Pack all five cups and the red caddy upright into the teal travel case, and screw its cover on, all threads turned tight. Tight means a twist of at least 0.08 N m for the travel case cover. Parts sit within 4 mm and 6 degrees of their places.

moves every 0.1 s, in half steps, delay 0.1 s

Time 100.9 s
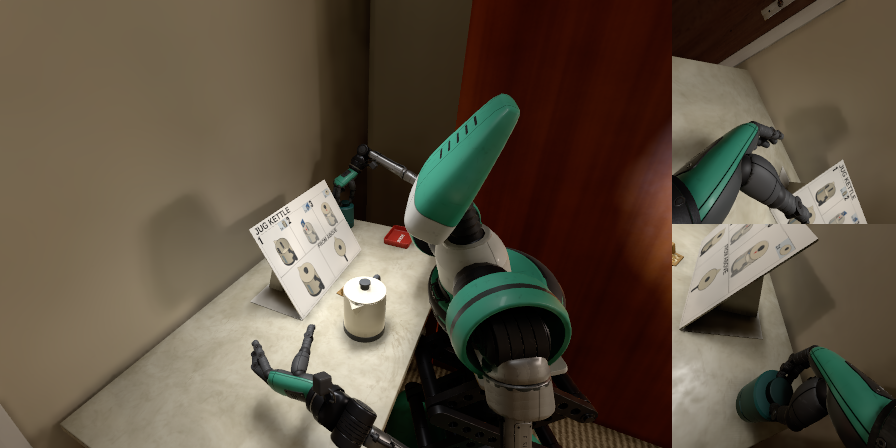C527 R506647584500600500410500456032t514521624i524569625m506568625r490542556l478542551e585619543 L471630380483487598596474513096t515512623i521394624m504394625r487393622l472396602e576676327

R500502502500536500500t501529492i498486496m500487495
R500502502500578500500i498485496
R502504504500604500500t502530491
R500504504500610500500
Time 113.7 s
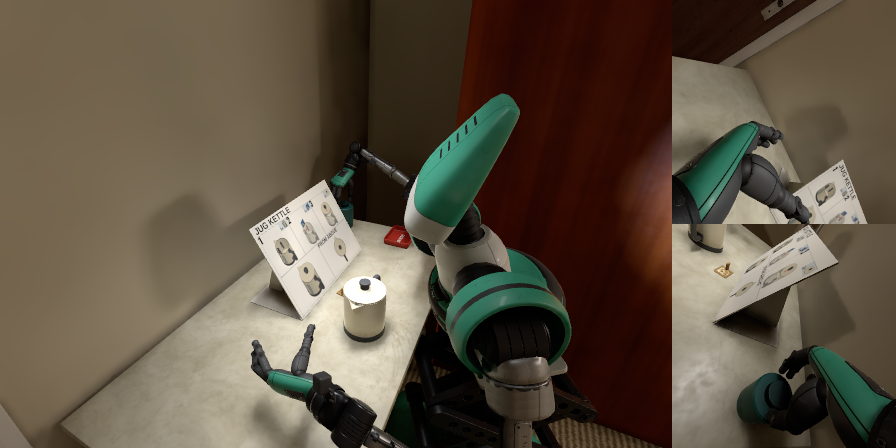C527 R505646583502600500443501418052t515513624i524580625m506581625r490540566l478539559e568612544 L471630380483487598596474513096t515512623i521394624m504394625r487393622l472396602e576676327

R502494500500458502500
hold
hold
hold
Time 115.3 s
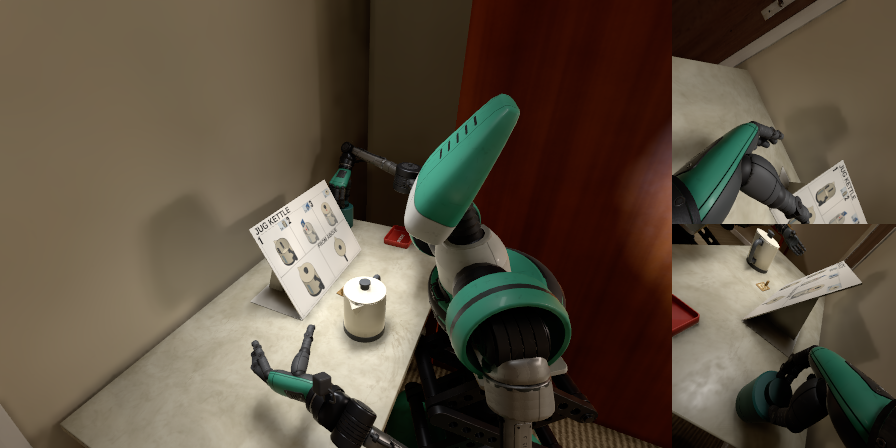C527 R505647583501600500450501414036t515518624i524569625m506568625r490540566l479539560e566610544 L471630379483487598596474513096t515512623i521394624m504394625r487393622l472396602e576676327

R502508504500602500500t502527494i499488497m500490496r500500497l501500497
R504506504500608500500t503529492i498487496m499488495l501501497
R502506504500608500500t504528492i498485496m499486495r500500497l501501497
R504506502500608500500t504528492m499485495r500500497
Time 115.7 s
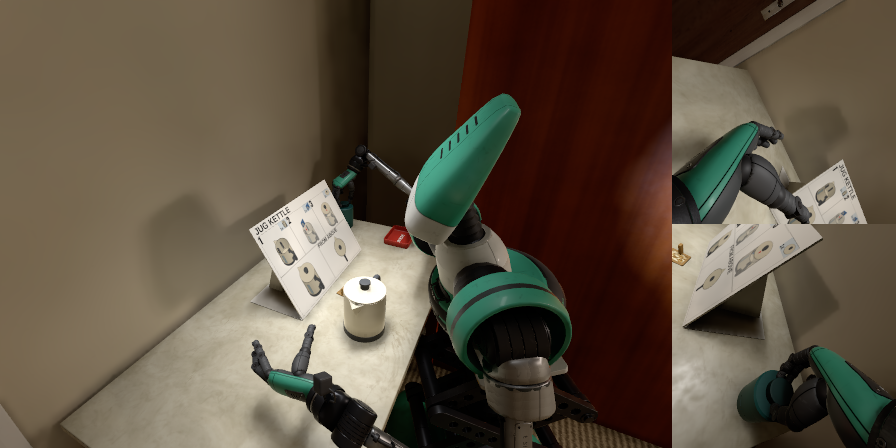C527 R505647584501600500405501469032t514521624i524568625m506568625r490540563l479540556e580633541 L471630379483487598596474513096t515512623i521394624m504394625r487393622l472396602e576676327

R504506502500608500500r500500497l500500498
R504506502500608500500r500500497l500500498
R504506500500606498500
R504506500500606498500r500501497l500501498
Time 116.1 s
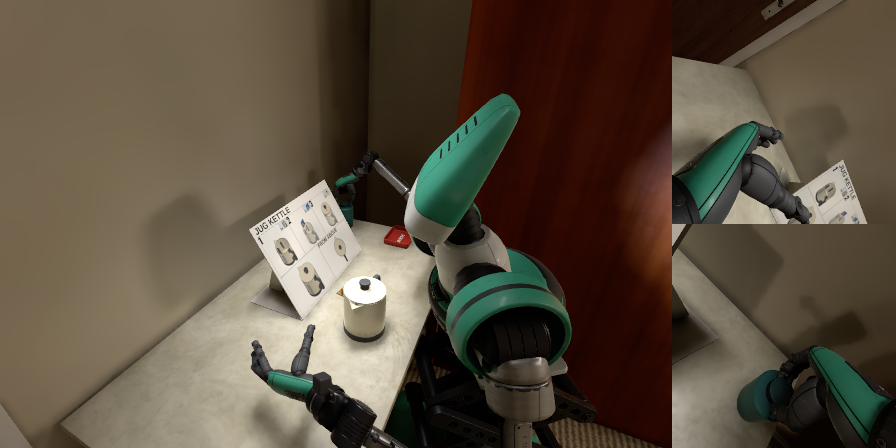C527 R505647584500600500410500544032t515521624i524568625m506568625r490540559l479540554e587643536 L471630379483487598596474513096t515512623i521394624m504394625r487393622l472396602e576676327

R504506500500606498500
R504506498500600498500
R502504498500566498500t502528492r499501498l500501498
hold
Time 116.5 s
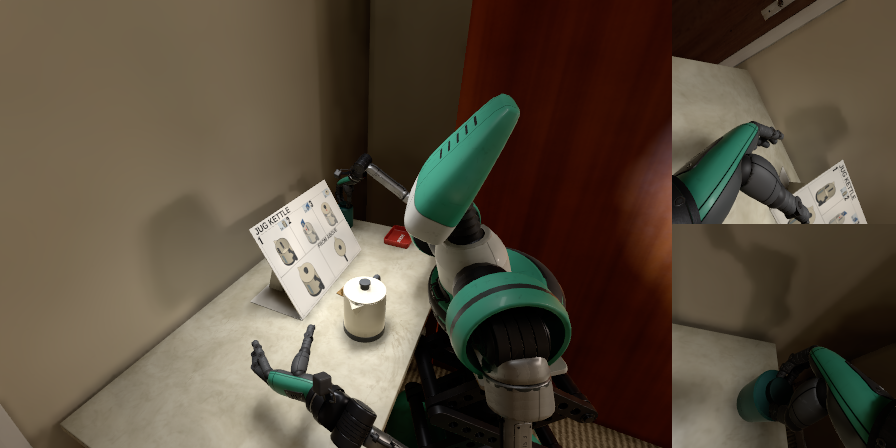C527 R506647584500600500456500590032t515521624i524568625m506568625r490542557l478542551e587642536 L471630380483487598596474513096t515512623i521394624m504394625r487393622l472396602e576676327

R502504500
hold
R500500500500500500500t501521495i499488497m500489496r500501500
Rt500507499i499496499m500496499
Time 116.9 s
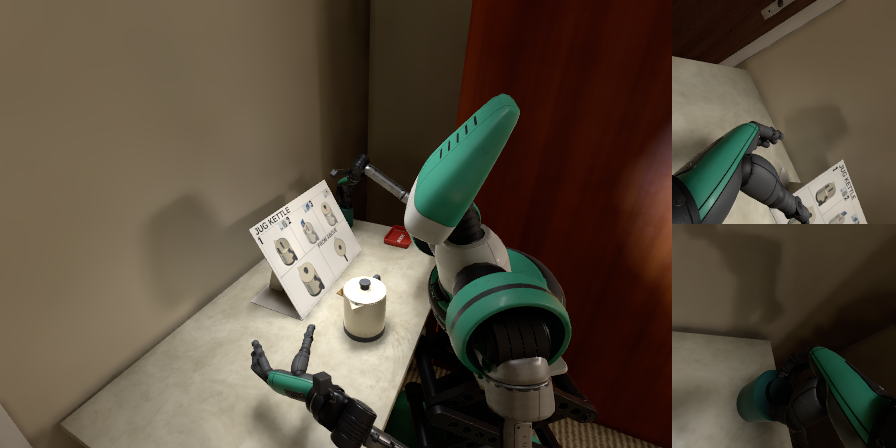C527 R506647584500600500456500590032t515521624i524568625m506568625r490542556l478542551e586641537 L471630380483487598596474513096t515512623i521394624m504394625r487393622l472396602e576676327

R502500498t500499500i500501500m500501500r500499500
R504498498498500498500t500499500i500502500r500499500
R504494498498492498500t500499500i500502500m500502500
R502492498500456498500t500498500i500502500m500502500
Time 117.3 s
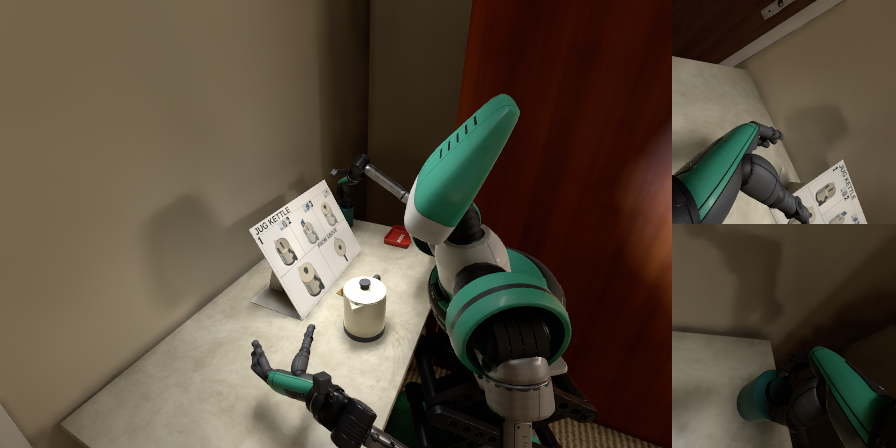C527 R506647584500600499455501589037t515519624i524571625m506570626r490541556l478542551e586641537 L471630380483487598596474513096t515512623i521394624m504394625r487393622l472396602e576676327

R500490498500418500500t500495500i500505500m500507500r500500502l500499501
R500492500498398500500t500493500i499509500m500511500r500499504l500499503
R498496500498392502500t500495500i499509500m500511499r500501505l501497504
R498500500500392502500t500498500i500504500m500505500r500499506l501498505
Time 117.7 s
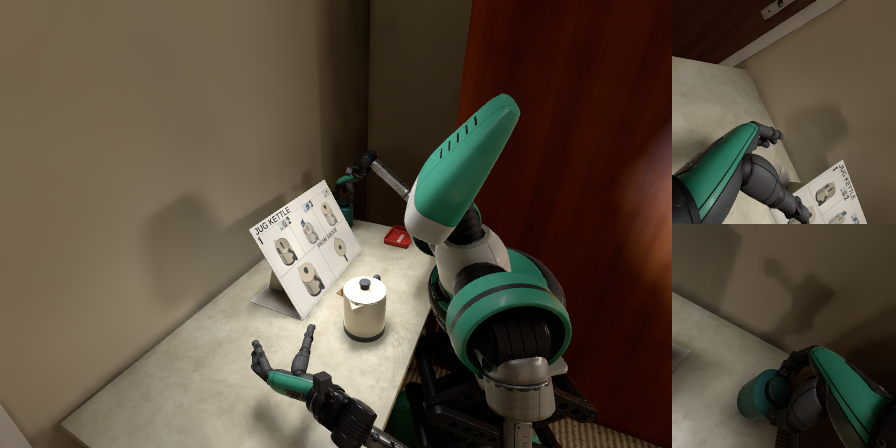C527 R506646584502600499406502534054t515513624i523581625m506582625r490541560l478540554e586642536 L471630380483487598596474513096t515512623i521394624m504394625r487393622l472396602e576676327

R498500500500392502500m501500500l500499503
R498498500500392502500r500498503l500500502
R498498498498392502500r500500502l500500502
R498498498498392502500m500499500r500500502
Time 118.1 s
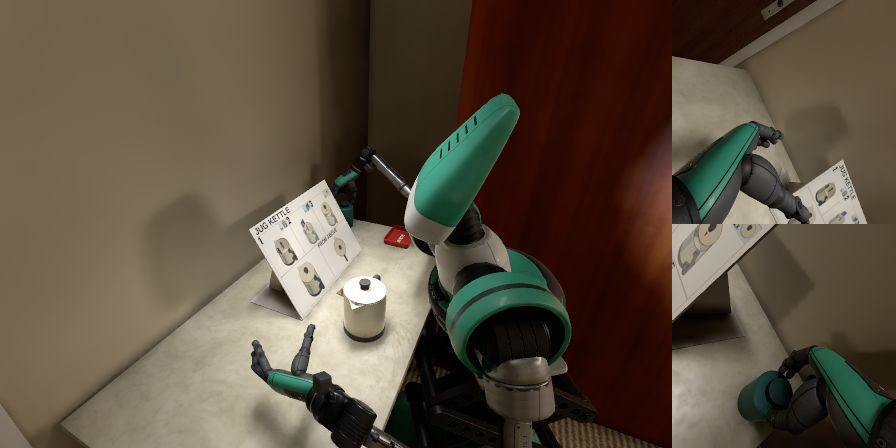C527 R506646583501600500405501468053t515513624i524581625m507581625r490540564l478539557e579633541 L471630380483487598596474513096t515512623i521394624m504394625r487393622l472396602e576676327

R498498498500400502500l501500502
R500496500500436502500l501500502
hold
R502500500500496500500
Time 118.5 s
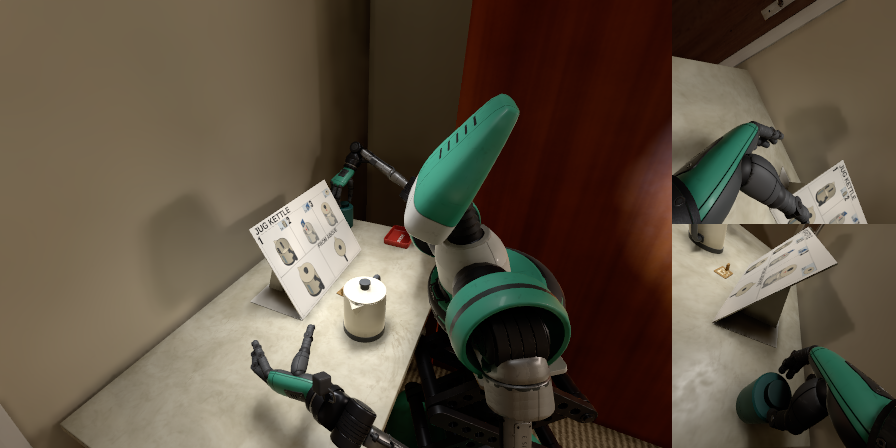C527 R505645583501600499430500428053t515513624i524581625m507580625r490540566l479539559e571620544 L471630380483487598596474513096t515512623i521394624m504394625r487393622l472396602e576676327

hold
hold
hold
hold
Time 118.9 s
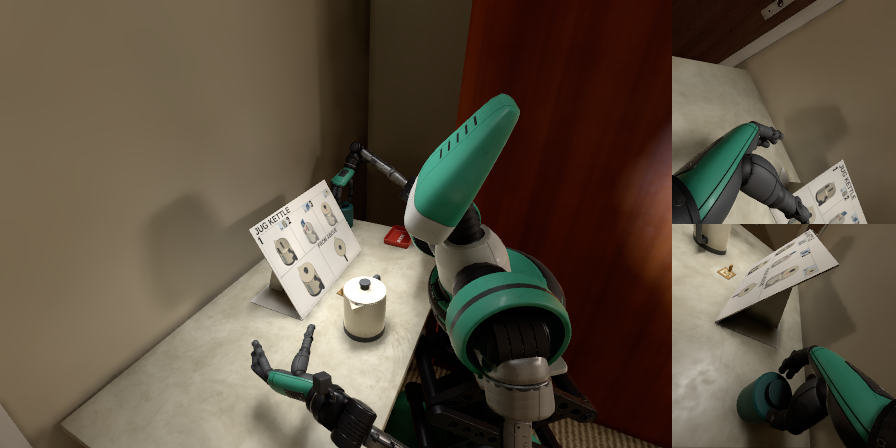C527 R505646583501600499430500428053t515513624i524581625m507580625r490540566l479539560e571620544 L471630380483487598596474513096t515512623i521394624m504394625r487393622l472396602e576676327

R500500502t500505500i500495500m500495500
R500500502502500502500
R498502502t500505500i500495500m500495500
R500504502t500504500i500495500m500495500
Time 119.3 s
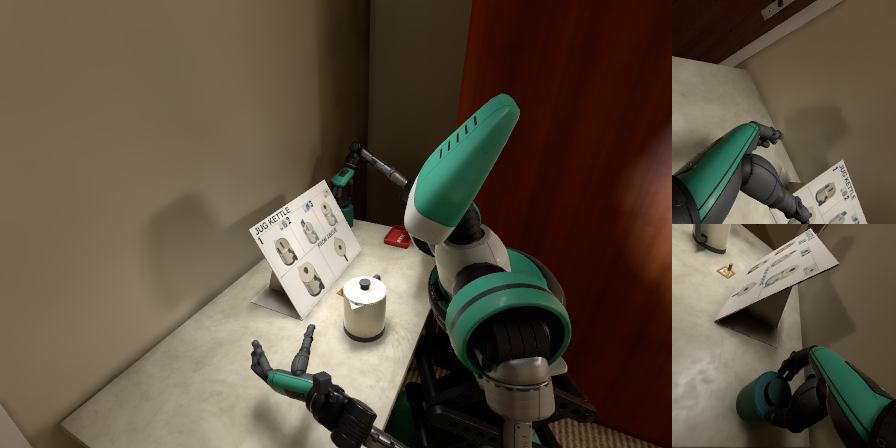C527 R505646584500600500430500428043t515517624i524576625m507575625r490540566l479539560e571620544 L471630380483487598596474513096t515512623i521394624m504394625r487393622l472396602e576676327

R500504500t500504500i500495500m500495500
R500504500t500504500i500495500m500495500
R500504500t500499500i500495500m500495500
Rt500499500i500495500m500495500
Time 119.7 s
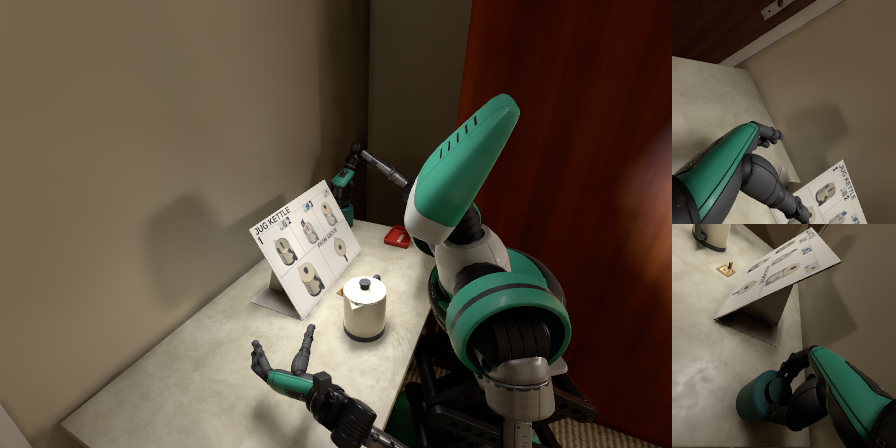C527 R505647584500600500430500428036t515518625i524570626m507569626r490540566l479539560e571620544 L471630380483487598596474513096t515512623i521394624m504394625r487393622l472396602e576676327

R500506500500518500500t500505499i499497499m500498499
R500510500500550500500t501518496i499494498m500495497r500501498l500500498
R502512502500574500500t503529493i498490497m499490496r500500497
R504512502500584500500t503531491i498488497m499489496l501500497
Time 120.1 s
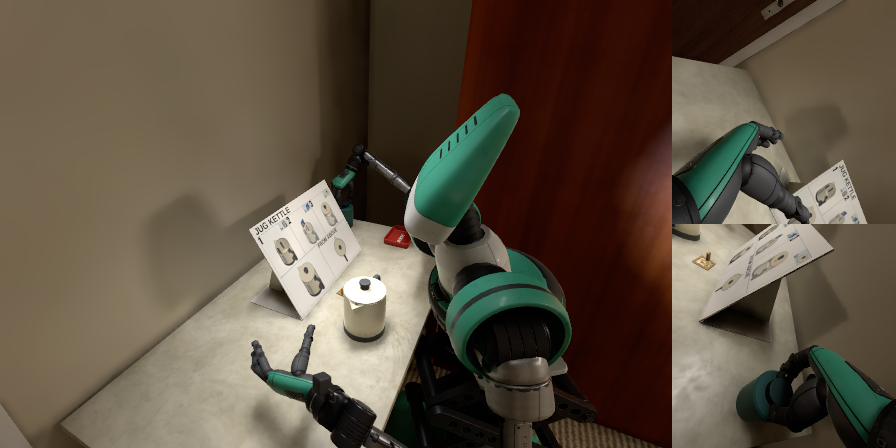C527 R505647584500600501413500451033t514520624i524569625m506568625r490540564l479539558e576630542 L472630379483487598596474513096t515512623i521394624m504394625r487393622l472396602e576676327

R502514502498586500500t504530492i498487497m499488496r500500497
R502514504498586500500i499486497m500487496r500500497l501501497
R502514504498582500500i499486496
R502514502500572500500r500500497l500500498
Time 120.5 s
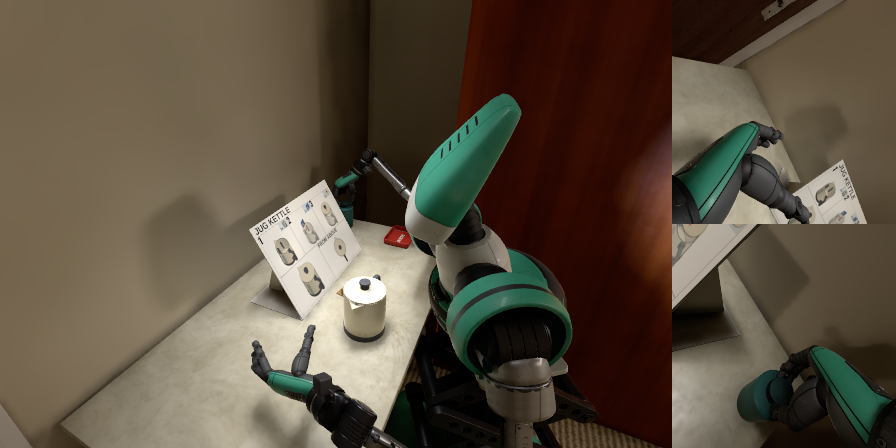C527 R505647584500600500401500515032t514521624i524569625m506568625r490540561l479540555e583642537 L472630379483487598596474513096t515512623i521394624m504394625r487393622l472396602e576676327

R502516502500562500500l500500498
R502516502500560500500
R502514502498560500500t505529491m499486495r500501498l500501498
R502516502498560500500
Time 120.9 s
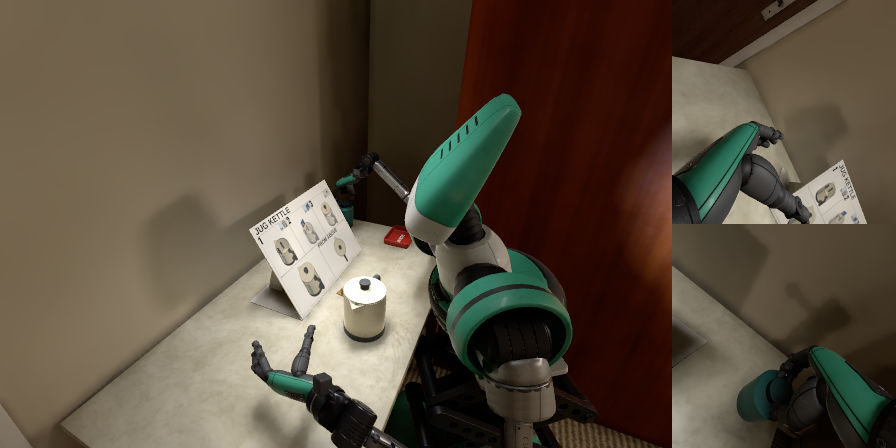C527 R506648584499600500413499550032t513522624i524569625m506569625r490540558l479540553e586645535 L472630379483487598596474513096t515512623i521394624m504394625r487393622l472396602e576676327

R502516502500546500500
R502514500500524498500r500501499l500501499
hold
R500514502
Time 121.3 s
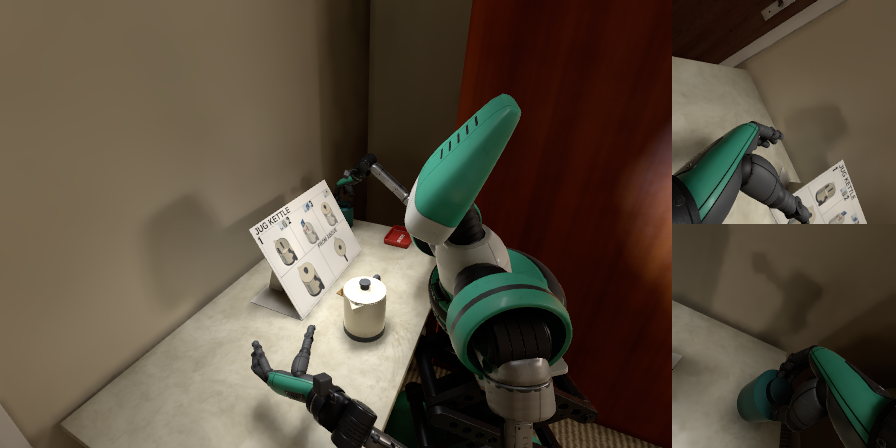C527 R506648584500600501425499566032t513522624i525569625m506569625r490541557l478541551e586646534 L471630379483487598596474513096t515512623i521394624m504394625r487393622l472396602e576676327

Rt507528492r499501499
Rt504515497i499493498m500493498r500501500
R502516502t499500500i500500501m500499500r500499500
Rt500499500i500501500m500501500r500499500
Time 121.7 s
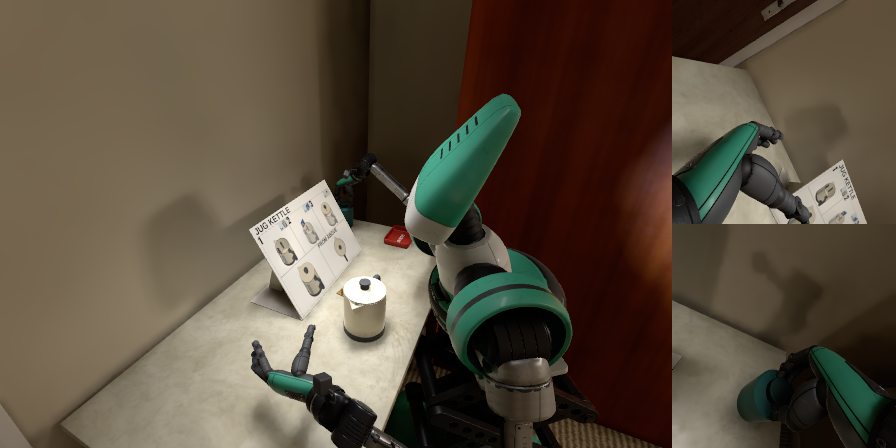C527 R506648584500600501425499566033t513522624i525569625m506569625r490542557l478541551e586646534 L472630379483487598596474513096t515512623i521394624m504394625r487393622l472396602e576676327

Rt500498500i500502500m500502500
Rt500498500i500503500m500502500
R502514502t500497500i500503500m500503500
R500500502t501491500i499510500m500510500r500500502l500499503
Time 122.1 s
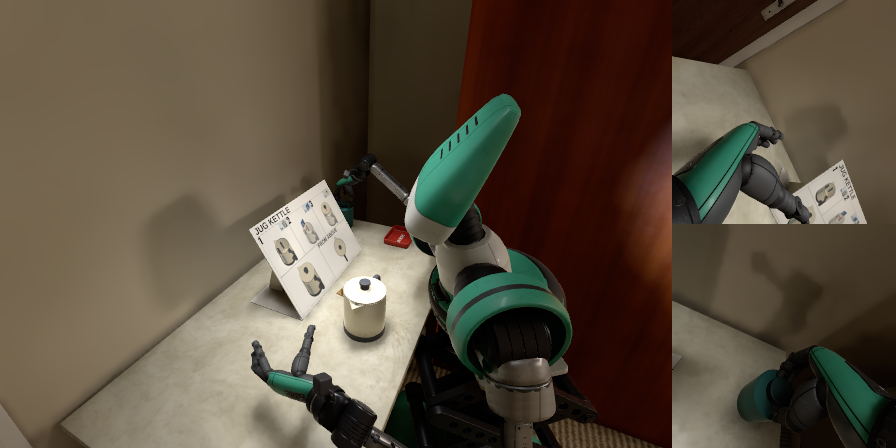C527 R506648584500600500425500567036t512520623i525571625m506572625r490541557l478541551e586646534 L472630379483487598596474513096t515512623i521394624m504394625r487393622l472396602e576676327

R500476502t502483500i499518500m500517500r500499506
R509450486506488496500t503482500i499522499m500521499l501498504
R524434459519468487500t502491501i499510500m500510500l501499504
R535436436527452481500t501499500i500501500m500502500r500500502l500499504
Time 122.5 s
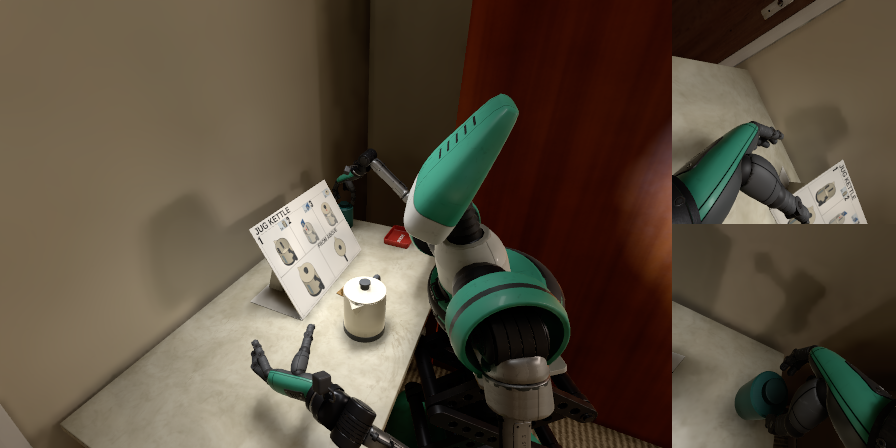C527 R509638579505599509417499555073t515503624i523591625m506591625r490540563l479539556e586644536 L471630380483487598596474513096t515512623i521394624m504394625r487393622l472396602e576676327

R540442428531446482500m500497501r500500502l500500504
R542444426531446484500t500502500r500500502l500500502
R542440422533446488500r500500502e520500495
R536446430528452491500r500500502e526490497
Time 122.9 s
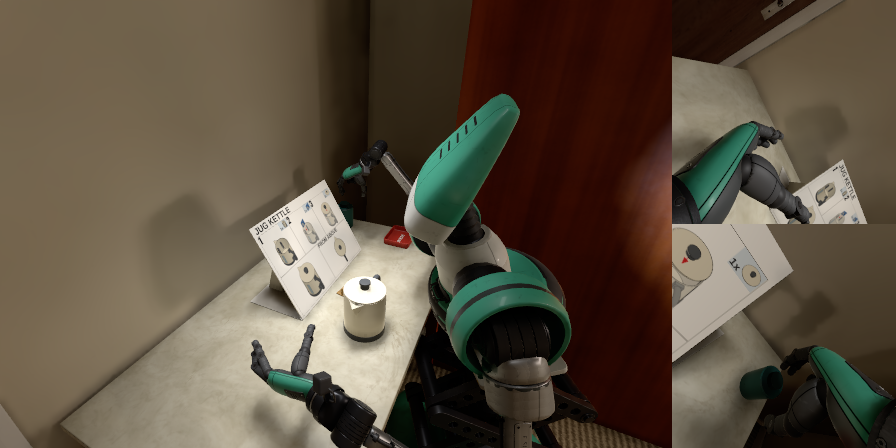C527 R517626565506594535402499520068t515505624i524589625m506589625r490540565l479539559e589644535 L471630380483487598596474513096t515512623i521394624m504394625r487393622l472396602e576676327

R525462451520466493500e524486501
R513480475510480497500
R504492492504492498500
hold
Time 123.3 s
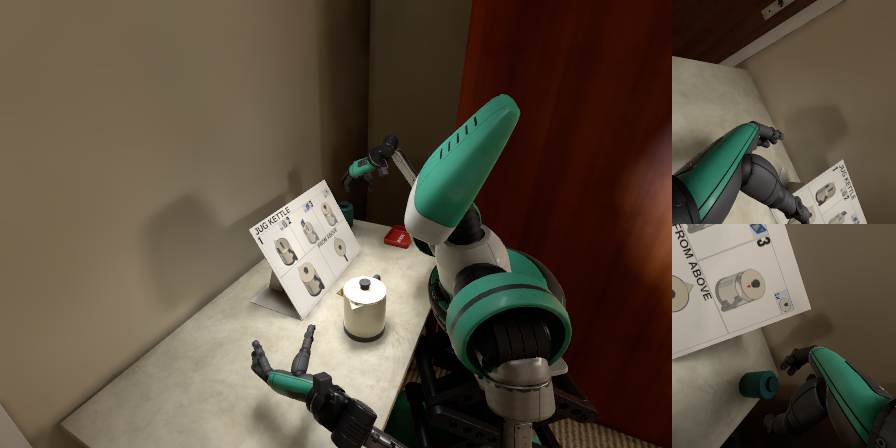C527 R520622560503591542400500508068t515505624i524589625m506588625r490540566l479539559e592643534 L471630380483487598596474513096t515512623i521394624m504394625r487393622l472396602e576676327

R500500500
hold
hold
hold
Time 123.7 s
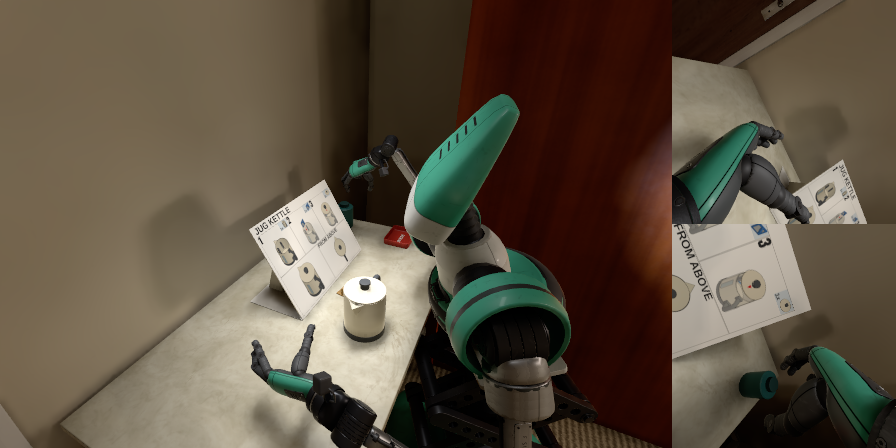C527 R520622560504591542400500508068t515505624i524589625m506588625r490540566l479539559e592643534 L471630380483487598596474513096t515512623i521394624m504394625r487393622l472396602e576676327

hold
hold
hold
hold
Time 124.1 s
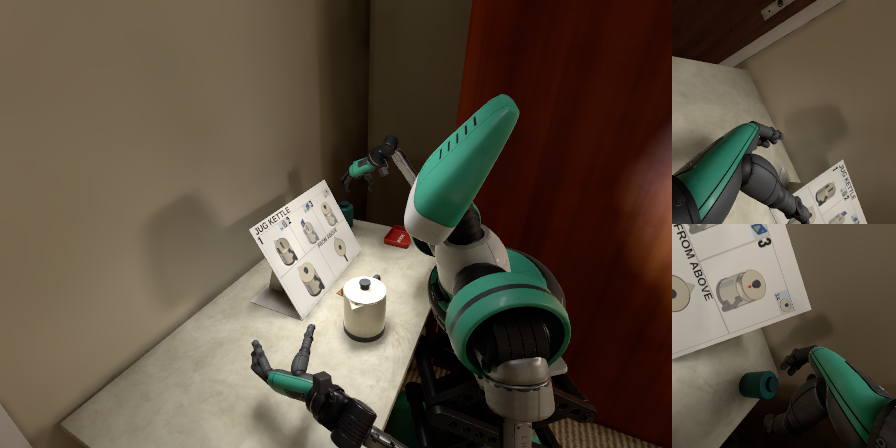C527 R520622560504591542400500508068t515505624i524589625m506588625r490540566l479539559e592643534 L471630380483487598596474513096t515512623i521394624m504394625r487393622l472396602e576676327

hold
hold
hold
hold
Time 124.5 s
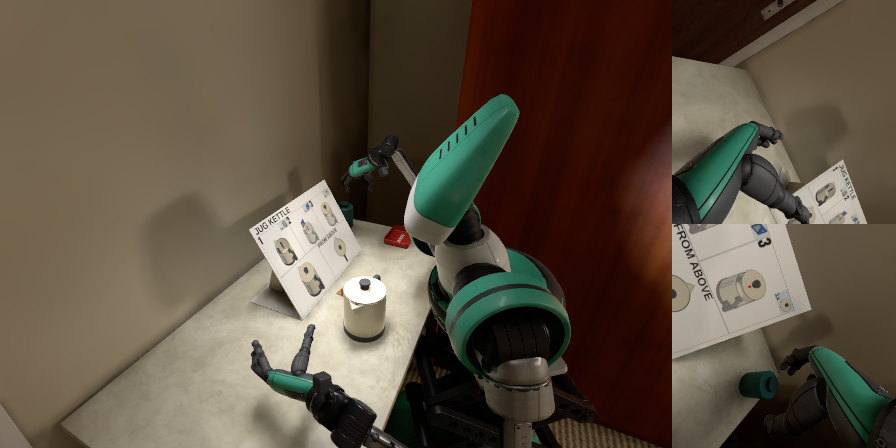C527 R520622560504591542400500508068t515505624i524589625m506588625r490540566l479539559e592643534 L471630380483487598596474513096t515512623i521394624m504394625r487393622l472396602e576676327

hold
hold
hold
hold
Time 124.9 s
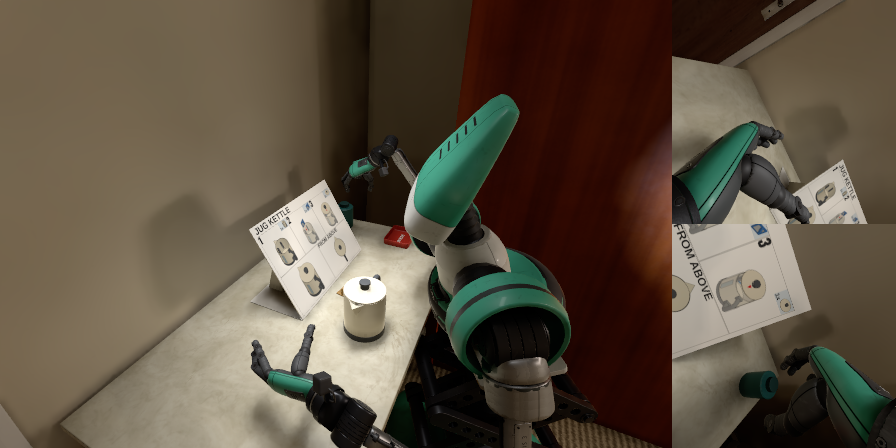C527 R520622560504591542400500508068t515505624i524589625m506588625r490540566l479539559e592643534 L471630380483487598596474513096t515512623i521394624m504394625r487393622l472396602e576676327

done
